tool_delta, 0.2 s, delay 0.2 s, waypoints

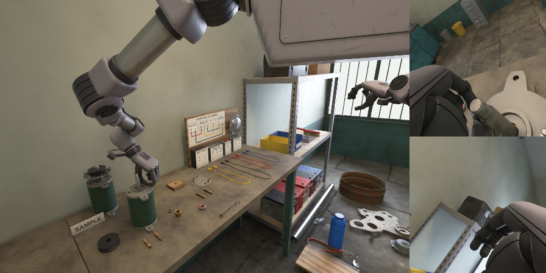R 592 128 792, -7 65 76, -6 -76 65, 36, tips 15 22 124, 23 73 126, 5 73 125, -11 40 66, -27 38 59. L -247 404 705, 0 100 0, -95 0 30, 0, tips 16 -35 108, 22 -55 109, 5 -43 74, -11 -40 66, -27 -38 59. Base. Camera 556, -2 29 96, 100 6 0

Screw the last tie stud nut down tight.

R500501500500500500501t500500500i500500500r500500499l500500499 L503498501500500583500t501495498i500506497m500500495r500500495l500500497 B500500500
